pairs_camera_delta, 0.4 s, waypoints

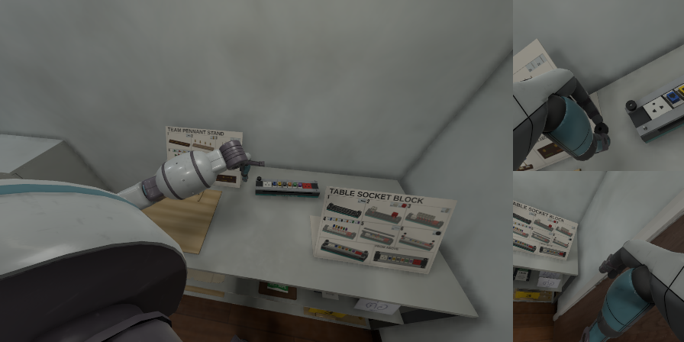R 465 300 -106, 0 72 69, 56 -57 59, 119, tips 21 -14 152, 30 130 154, 6 130 154. L -55 21 833, 0 71 71, -4 70 -71, 8, tips 23 -37 153, 24 -77 155, 9 -55 79. Base. Head 34 44. Camera 730, 0 -72 -70

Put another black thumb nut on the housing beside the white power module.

R: position x=+0 y=+0 z=+0 rotation rx=+0.1 ry=+0.0 rz=+0.0 thumb thumb_x=+0 thumb_y=+0 thumb_z=+0 index index_x=+0 index_y=+0 index_z=+0 middle middle_x=+0 middle_y=+0 middle_z=+0 | L: position x=+61 y=+33 z=+20 rotation rx=+0.3 ry=+1.3 rz=+0.9 grip=-8 thumb thumb_x=+1 thumb_y=-10 thumb_z=-3 index index_x=+2 index_y=+11 index_z=-3 middle middle_x=+0 middle_y=+0 middle_z=+0 | base forward=+0 left=+0 turn_left=+0.0
